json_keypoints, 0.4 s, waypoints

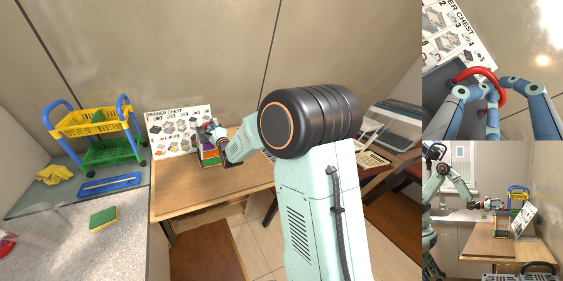R 653 -7 272, 100 0 2, -1 -88 47, 6, tips 0 -6 145, 18 10 145, -6 4 146. Base. Camera 54 184 653, 76 -24 -61, -30 -95 0
{"arm": {"points": [533.0, -7.3, 270.4, 653.0, 4.1, 266.3, 652.8, -18.8, 278.4], "thumb": [0.0, -5.7, 145.4], "index": [17.7, 9.6, 145.4], "middle": [-5.8, 3.9, 145.7]}, "base": [0.0, 0.0, 0.000]}

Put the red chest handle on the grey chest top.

{"arm": {"points": [533.0, -7.5, 260.8, 653.1, 1.4, 258.0, 652.9, -16.3, 267.4], "thumb": [0.0, 3.3, 140.4], "index": [6.5, 3.6, 140.3], "middle": [6.2, -3.7, 137.5]}, "base": [0.0, 0.1, 0.000]}
